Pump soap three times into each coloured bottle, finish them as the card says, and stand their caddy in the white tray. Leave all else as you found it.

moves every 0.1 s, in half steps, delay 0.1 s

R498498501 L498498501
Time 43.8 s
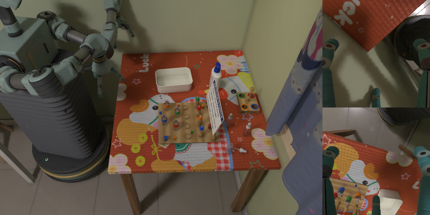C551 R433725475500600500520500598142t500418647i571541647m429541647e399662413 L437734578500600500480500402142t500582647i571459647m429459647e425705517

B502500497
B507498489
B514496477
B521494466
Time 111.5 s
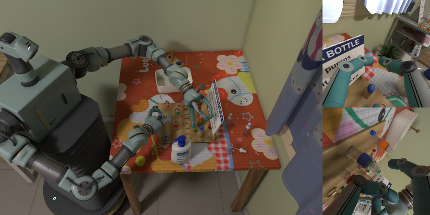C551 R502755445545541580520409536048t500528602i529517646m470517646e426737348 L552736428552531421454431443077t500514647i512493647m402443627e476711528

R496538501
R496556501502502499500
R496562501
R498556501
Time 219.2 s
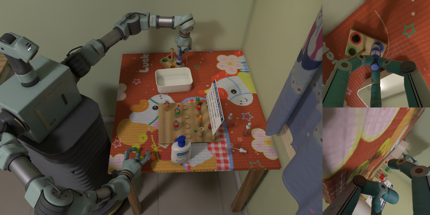C551 R475770401528541587511409540048t500528602i529516647m470517647e420696317 L528744555492597524600509499011t500511645i515494646m488492645e463688544

L500516487
L499512490
L500506492
L496500499493500496500
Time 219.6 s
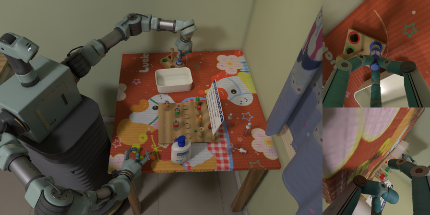C551 R475771401528541587511409540048t500528602i529516647m470517647e420696317 L529747553491595528600510499011t500511645i515494646m488492645e464688543

L493496511481500493500
L488494522472500490500
L487496527469500488500
L486500529469500488500
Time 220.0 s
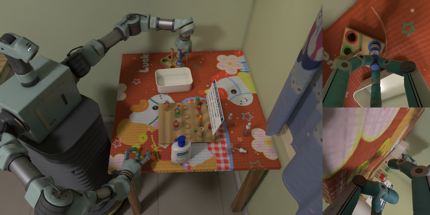C551 R475770401528541587511409540048t500528602i529516647m470517647e420696317 L529748555495598518600506499011t500511645i515494645m488492645e460690546

L487504527472500490500
L489508524477500492500
L491512517484500494500
L493514511491500497500
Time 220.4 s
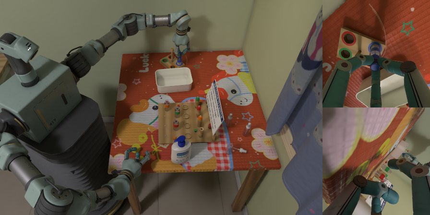C551 R475770401528541587511409540048t500528602i529516647m470517647e420696317 L527749559500600504600500498011t500511645i515494645m488492645e457692548

L495514504
hold
L496502499
hold
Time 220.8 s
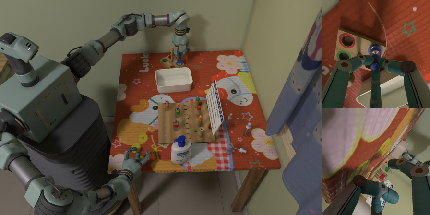C551 R475770401528541587511409540048t500528602i529516647m470517647e420696317 L527752560501600499600499498011t500511645i515494645m488492645e456693549

hold
hold
hold
hold
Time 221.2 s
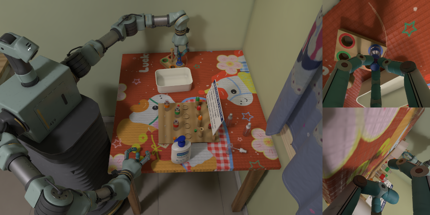C551 R475770401528541587511409540048t500528602i529516647m470517647e420696317 L527752560501600500600499498011t500511645i515494645m488492645e456693549

hold
hold
hold
R509478495496510499500
